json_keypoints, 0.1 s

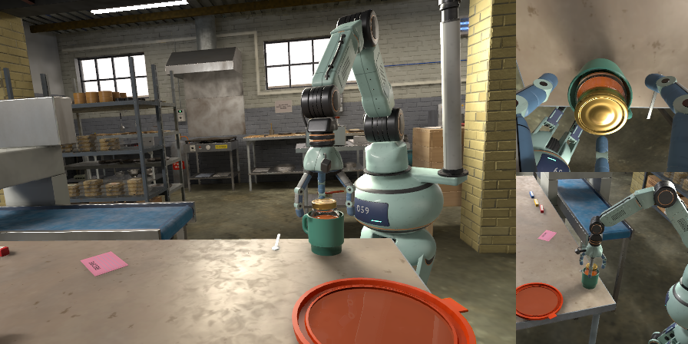R 483 163 110, 0 1 -100, 29 -96 0, 116, tips 0 -67 147, 57 33 147, -57 33 147. Camera 1075 708 334, -58 -80 -16, -80 60 -6
{"arm": {"points": [483.1, 162.0, 230.3, 463.6, 228.0, 110.6, 503.1, 97.4, 109.9], "thumb": [0.0, -67.4, 147.1], "index": [57.0, 32.8, 147.3], "middle": [-56.8, 32.6, 147.5]}}

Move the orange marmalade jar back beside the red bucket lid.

{"arm": {"points": [483.3, 162.4, 237.3, 458.5, 229.5, 117.4, 508.2, 95.7, 117.1], "thumb": [0.0, -69.5, 146.3], "index": [60.0, 34.4, 147.0], "middle": [-59.5, 34.1, 147.2]}}
